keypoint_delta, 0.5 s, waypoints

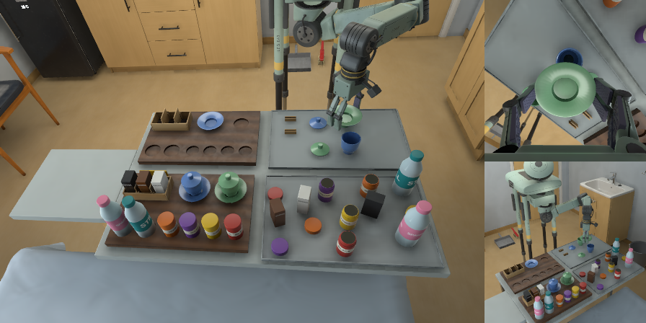R 245 674 738, 1 100 0, -76 1 -65, 92. Base. Camera 804, -8 76 65, 100 10 0

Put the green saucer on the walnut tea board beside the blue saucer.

R308520570492502498501500501 B500500500
